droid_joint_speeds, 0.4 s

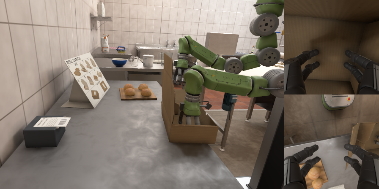R joints 27 -19 73 64 128 157 9, 458 -320 113, 12 21 -97, 9 97 22, 65, tips 18 -41 142, 18 41 143, -18 42 143, -18 -41 143. L joints -19 0 58 37 39 -117 -36, 527 46 -6, 1 0 -100, 6 100 0, 66, tips 18 41 143, 18 -40 142, -18 -41 143, -18 42 142. Torso joints 709. Base. Camera 846 730 404, -14 -93 -33, -99 13 5

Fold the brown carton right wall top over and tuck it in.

[0.17, 0.30, -0.39, -0.31, 0.33, 0.03, -0.09, 0.48, 0.000, 0.000, 0.000, 0.000, 0.000, 0.000, 0.000, 0.000, 0.000, 0.000, 0.000, 0.000, 0.00, 0.00, 0.00, 0.00, 0.00, 0.00, 0.00, 0.47, 0.000, 0.001, 0.003, 0.000, 0.000, 0.000, 0.000, 0.000, 0.000, 0.000, -0.003, 0.002, 0.000, 0.000, 0.000, 0.000]
